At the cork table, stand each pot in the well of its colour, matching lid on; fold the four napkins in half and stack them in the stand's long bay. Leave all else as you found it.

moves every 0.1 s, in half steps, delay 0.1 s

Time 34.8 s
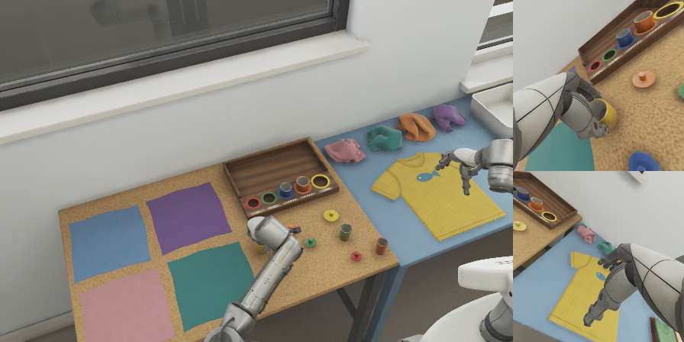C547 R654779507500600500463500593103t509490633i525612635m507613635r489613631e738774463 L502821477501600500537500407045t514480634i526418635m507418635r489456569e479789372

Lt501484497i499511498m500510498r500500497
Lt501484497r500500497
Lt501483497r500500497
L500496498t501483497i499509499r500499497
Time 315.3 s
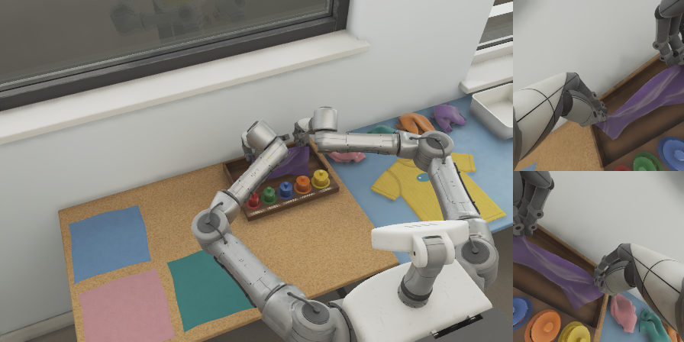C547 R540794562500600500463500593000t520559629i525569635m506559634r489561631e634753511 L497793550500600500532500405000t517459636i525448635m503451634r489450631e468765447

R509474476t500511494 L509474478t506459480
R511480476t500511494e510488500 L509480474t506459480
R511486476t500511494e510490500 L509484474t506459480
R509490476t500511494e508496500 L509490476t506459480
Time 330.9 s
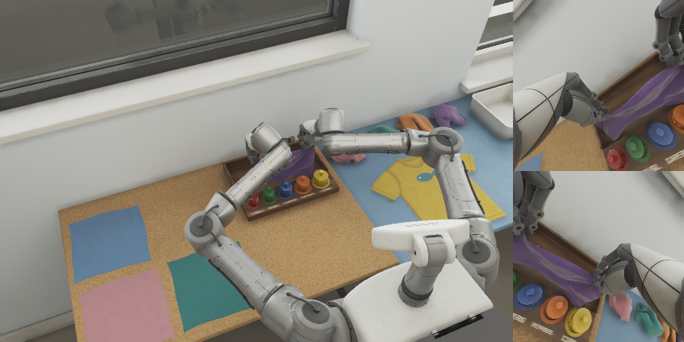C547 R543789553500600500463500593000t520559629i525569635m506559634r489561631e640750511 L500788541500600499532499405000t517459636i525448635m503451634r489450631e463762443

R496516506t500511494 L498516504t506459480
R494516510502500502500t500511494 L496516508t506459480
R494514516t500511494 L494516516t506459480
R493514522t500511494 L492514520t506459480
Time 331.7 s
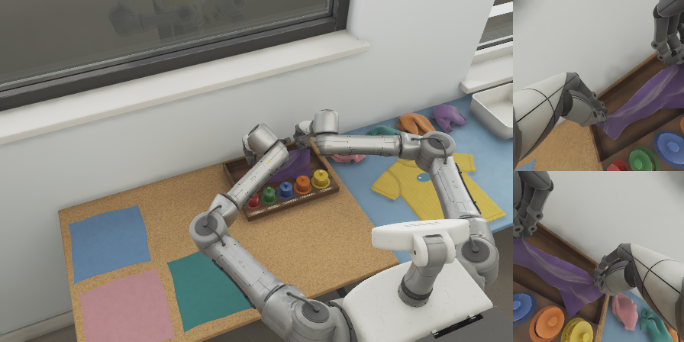C547 R540796561500600500463500593000t520559629i525569635m506559634r489561631e636754511 L498796548500600500532500405000t517459636i525448635m503451634r489450631e466766445

R491514522t500511494 L493514522t506459480
R493516522t500511494 L490516520t506459480
R492518520t500511494e480506498 L490518520t506459480
R492518518t500511494e480504498 L492518518t506459480
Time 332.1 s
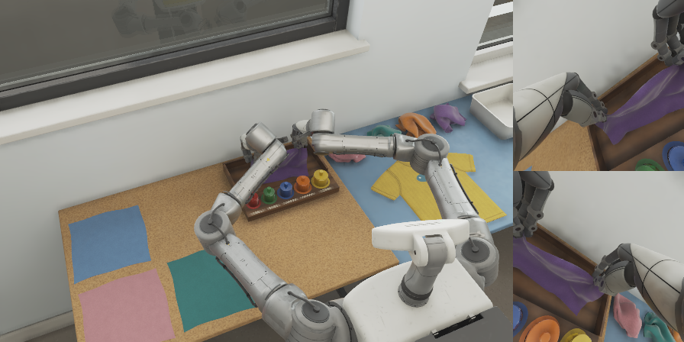C547 R537800566500600500463500593000t520559629i525569635m506559634r489561631e632756511 L495800553500600500532500405000t517459636i525448635m503451634r489450631e469767448

R492516518t500511494e476512499 L492518518t506459480e516504514
R492518520t500511494 L492518518t506459480
R492520518t500511494 L492518518t506459480
R492522518t500511494 L492520518t506459480
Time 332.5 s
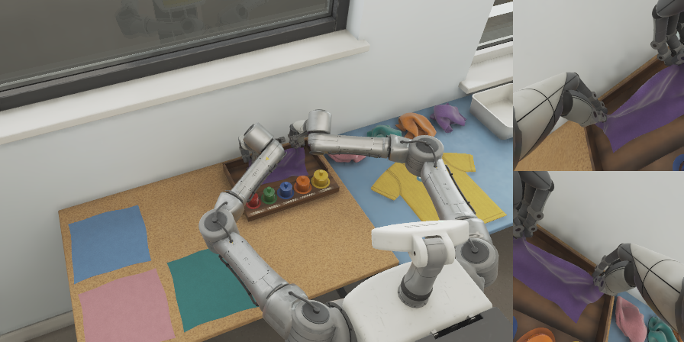C547 R535804571499600500463500593000t520559629i525569635m506559634r489561631e629758511 L494804558500600500532500405000t517459636i525448635m503451634r489450631e472768450

R494520516t500511494 L492522516t506459480
R494522514t500511494 L494522514t506459480
R494522514t500511494 L494522514t506459480
R494524514t500511494 L494524514t506459480
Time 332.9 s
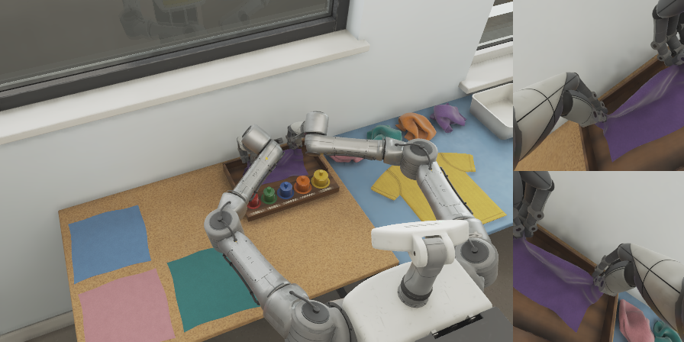C547 R534809575500600500463500593000t520559629i525569635m506559634r489561631e625761510 L492809562500600500532500405000t517459636i525448635m503451634r489450631e475770452

R494524512t500511494 L494524512t506459480
R496524512t500511494 L496526510t506459480
R496524508t500511494 L496524508t506459480
R496524506t500511494 L498524506t506459480
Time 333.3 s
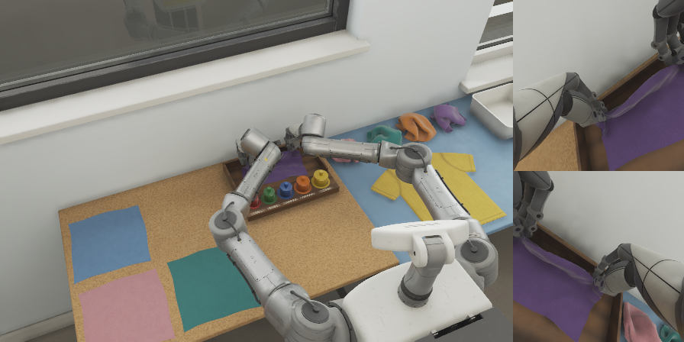C547 R533815578499600500463500593000t520559629i526569635m506559634r489561631e622764510 L491815565500600500532500405000t517459636i525448635m503451634r489450631e479773453

R498520506t500511494 L498520506t506459480
R498516506t500511494 L496516504t506459480
R498512502t500511494 L498510502t506459480
R500508500t500511494 L500508502t506459480
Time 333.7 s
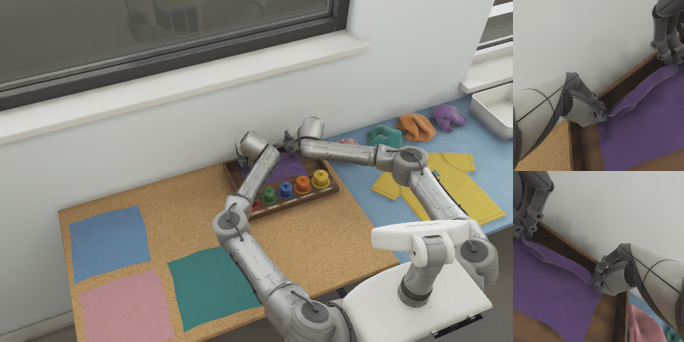C547 R532820580499600500463499593000t520559629i526569635m506559634r489561631e619767509 L490820567500600500532500405000t517459636i525448635m503451634r489450631e481775454

R502504500t500511494 Lt506459480
Rt500511494 Lt506459480
Rt500511494 Lt506459480
Rt500511494 Lt506459480
Rt500511494 Lt506459480
Rt500511494 Lt506459480
